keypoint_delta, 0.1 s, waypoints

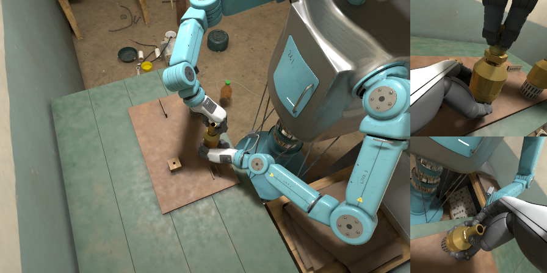R 48 718 430, 0 100 1, 89 1 -46, 17, tips 15 31 124, 23 63 125, 7 64 124. L 48 837 428, -26 59 77, 95 0 32, 42, tips 14 -18 124, 21 -74 125, 4 -75 125. Base. Camera 1664, 3 88 48, 100 -3 0

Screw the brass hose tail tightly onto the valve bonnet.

R500500501525500503478500495t502513496i499494498m500494498 L531500517418499477461499457t506461487i500524493m501515496 B500500500
